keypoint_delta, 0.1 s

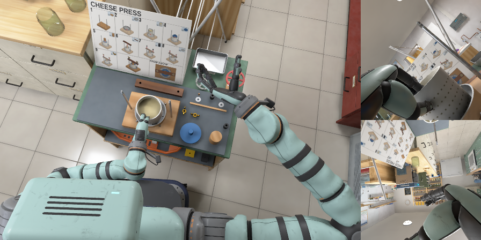R 98 572 324, -18 -38 91, -88 48 3, 81, tips 13 -10 103, 18 89 104, 3 90 105. L -133 949 289, 5 72 69, -5 69 -72, 3, tips 12 -29 103, 17 -45 105, 4 -45 104. Base. Camera 1069, 0 96 29, 100 0 0

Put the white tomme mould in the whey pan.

R514483505581591507558484522t500500500i500500500m500500500 L500500499500496505500502499t503485494i500509497m500505498 B500500500
